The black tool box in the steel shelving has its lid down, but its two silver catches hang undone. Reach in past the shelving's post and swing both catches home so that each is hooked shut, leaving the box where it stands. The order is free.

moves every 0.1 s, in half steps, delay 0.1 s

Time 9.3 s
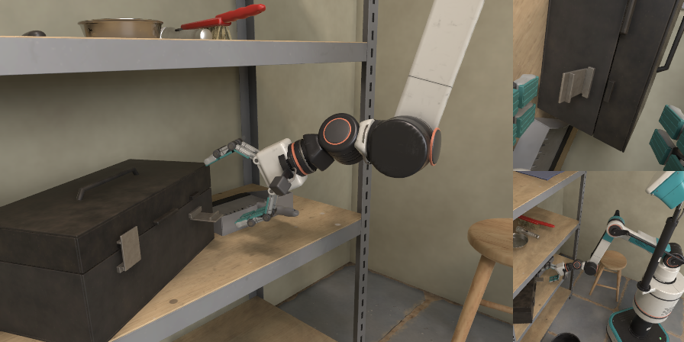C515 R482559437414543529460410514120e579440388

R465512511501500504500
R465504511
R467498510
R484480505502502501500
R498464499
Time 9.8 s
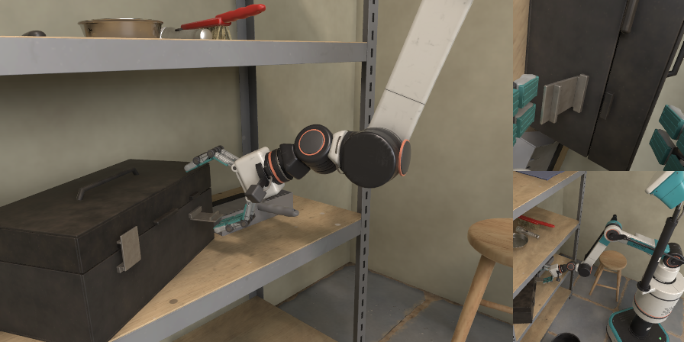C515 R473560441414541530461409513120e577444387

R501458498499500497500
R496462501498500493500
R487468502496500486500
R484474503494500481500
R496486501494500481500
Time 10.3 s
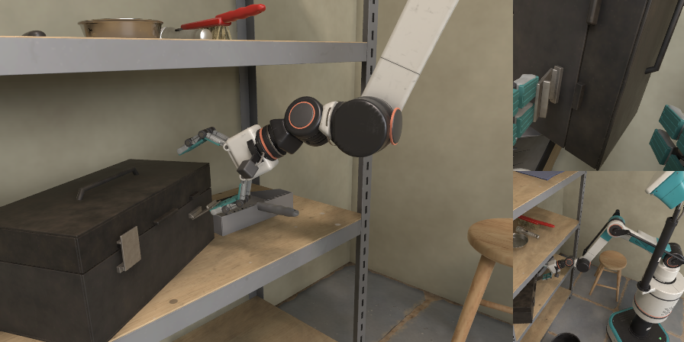C515 R470552441419551528452414516120e579433385

R509496497495500484474
R511504498495500484500
R507508498495500484460
R500510500496500488460
R496508501497500495468
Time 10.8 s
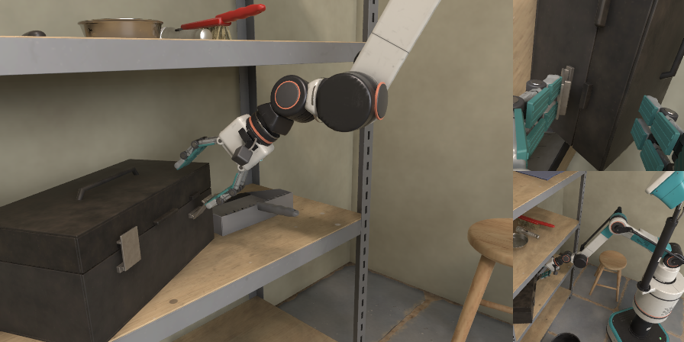C515 R472554441427564525439423521070e580430384

R494504500501500503500
R494508500504500508490
R494512500504500512490
R494510500504500512490
R496508501503500505490
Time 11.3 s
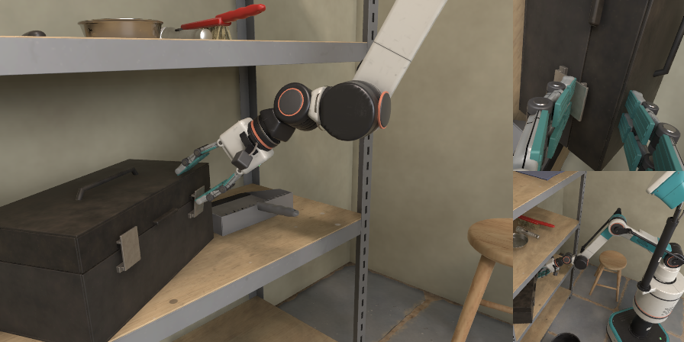C515 R470553441420554527449416517053e579433385

R498510499499500497490
R498510499499500496490
R498512499499500496490
R498512499499502497490
hold
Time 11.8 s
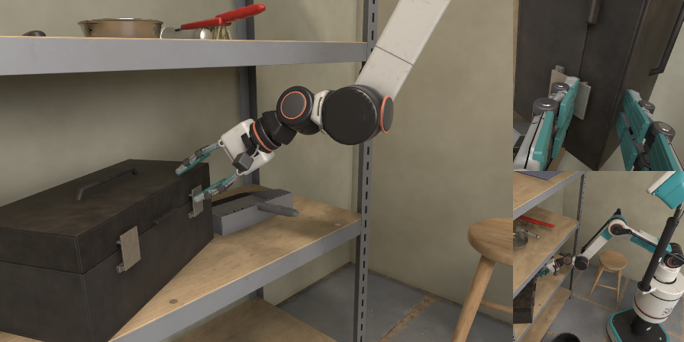C515 R470553441420553527449415517050e579434385

hold
R503502497498500493510
R508494496496500492525
R515494494498500493500
R522490492499500496540
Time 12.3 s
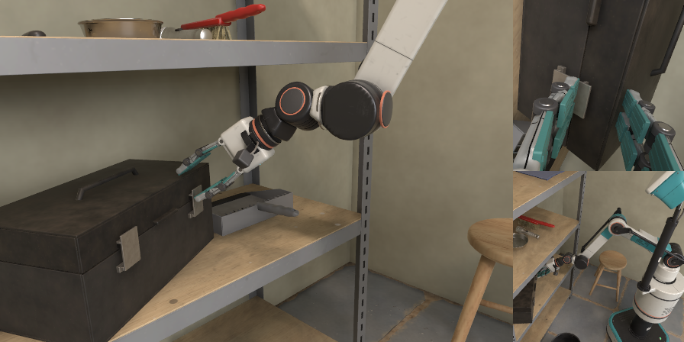C515 R472552441422557526446418518071e580431384

R541484484501500498530
R560486480500500500529
R574490474
R582496471499500497500
R575498472
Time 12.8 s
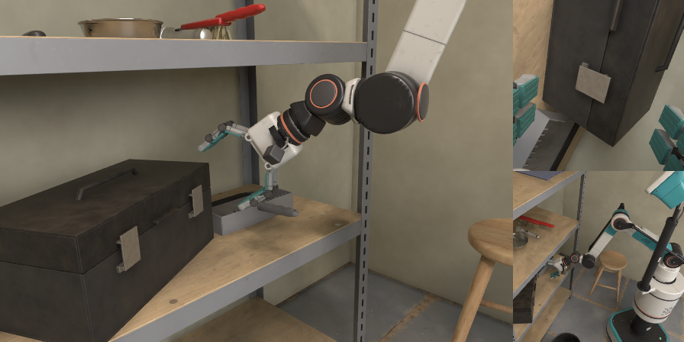C515 R488550435423558526445418519120e584422385

R560498480
R534498488
hold
hold
hold
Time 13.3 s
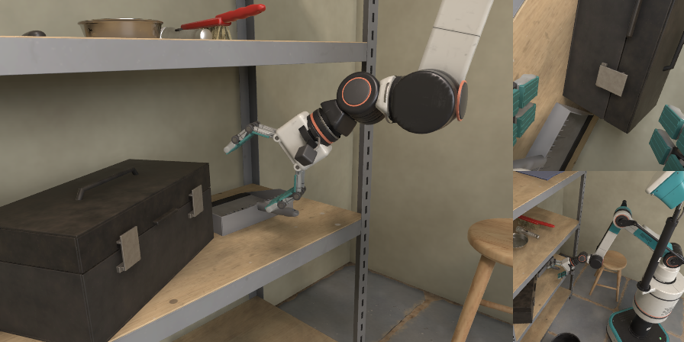C515 R496550432423558526445419519120e586420385

hold
R503498499
hold
hold
hold
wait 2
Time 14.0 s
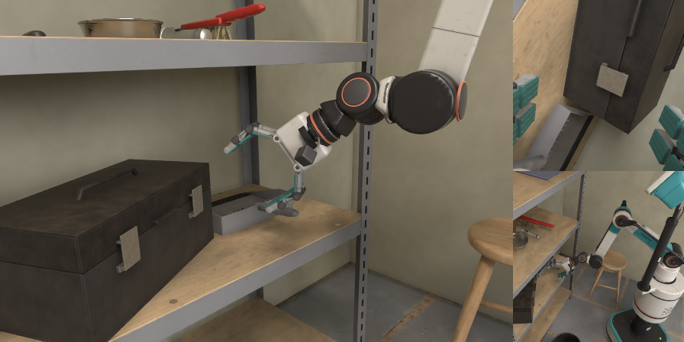C515 R496551432423558526445419519120e586420385

hold
hold
hold
hold
hold
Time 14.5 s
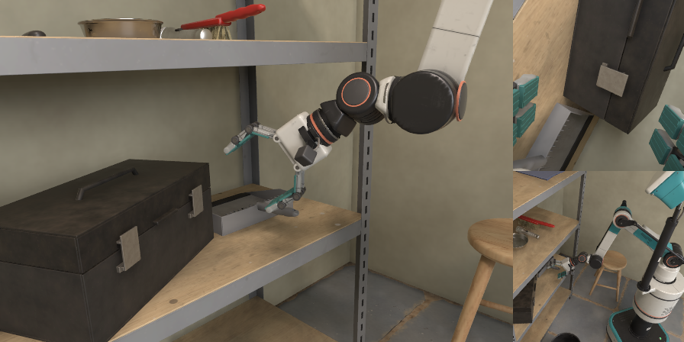C515 R496551432423558526445419519120e586420385

done
